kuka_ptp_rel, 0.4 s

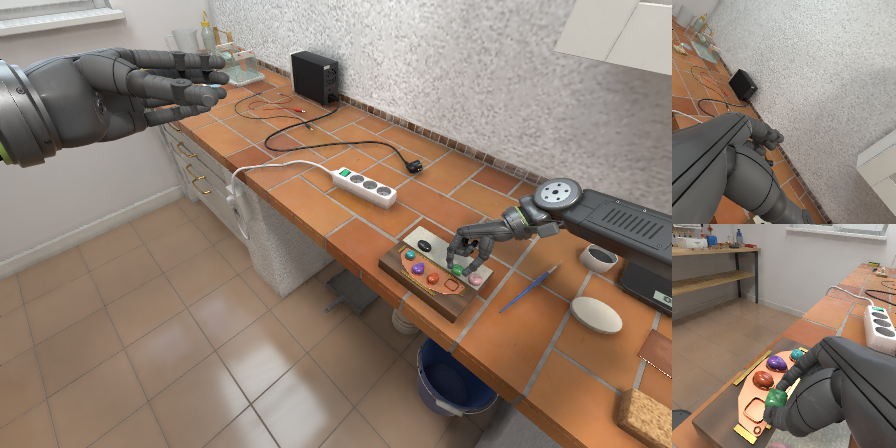R joints 73 65 -89 82 137 -65 -41, 474 -271 66, -43 37 -82, 63 78 1, 8, tips 13 25 105, 13 54 105, 6 37 57, -8 34 51, -18 34 46. L joints 68 59 -27 141 71 -59 130, 404 82 450, 15 -98 -11, -98 -16 11, 81, tips 13 10 103, 18 -89 104, 3 -89 105, -11 -90 102, -24 -88 86. Torso joints 730. Base. Camera 135 -6 543, 71 -5 -71, -7 -100 0

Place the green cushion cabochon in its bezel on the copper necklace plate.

R: PTP_REL {A1 0.32, A2 3.14, A3 -3.41, A4 5.72, A5 0.14, A6 7.93, A7 2.71}
R: GRIP(0.0)
R: SET_thumb({thumb_x 0.9, thumb_y 0.0, thumb_z 0.2})
L: PTP_REL {A1 -0.02, A2 -0.04, A3 -0.05, A4 -0.14, A5 0.02, A6 0.04, A7 -0.13}
